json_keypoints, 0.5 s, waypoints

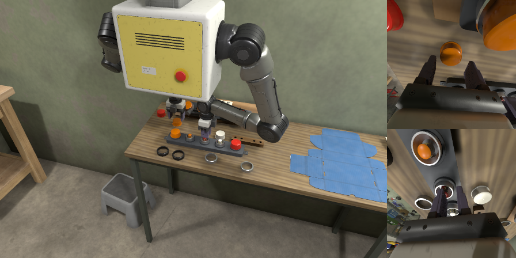R 232 -55 65, -2 0 -100, 100 -4 -2, 23. L 337 146 55, 1 0 -100, 0 -100 0, 61. Base. Camera -797 -351 914, 75 26 -61, 32 -95 -1
{"right": {"points": [233.5, -55.6, 185.2, 210.1, -54.7, 65.6, 252.9, -56.2, 64.9]}, "left": {"points": [336.3, 146.0, 174.7, 337.3, 105.8, 54.6, 337.5, 186.8, 54.9]}, "base": [0.0, 0.0, 0.000]}

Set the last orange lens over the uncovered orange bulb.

{"right": {"points": [231.0, -55.4, 182.9, 209.7, -54.3, 62.9, 252.3, -55.9, 62.9]}, "left": {"points": [344.0, 148.7, 172.7, 344.1, 108.1, 52.8, 344.2, 189.1, 52.7]}, "base": [0.1, 0.1, 0.000]}
